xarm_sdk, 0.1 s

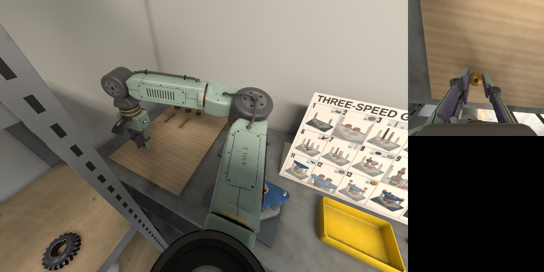R 633 262 62, 0 0 -100, -32 -95 0, 26. Base. Head 3 44. Camera 238 5 494, 72 4 -69, 5 -100 0
arm.set_servo_cartesian([633.2, 262.0, 62.1, -179.9, 0.1, -18.5])
arm.set_gripper_position(184)
base.move(0.0, 0.0, 0.0)
head.move(3.1, 43.9)

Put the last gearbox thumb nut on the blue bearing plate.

arm.set_servo_cartesian([624.2, 243.5, 109.1, -179.9, 0.1, -12.0])
arm.set_gripper_position(121)
base.move(0.1, 0.0, 0.0)
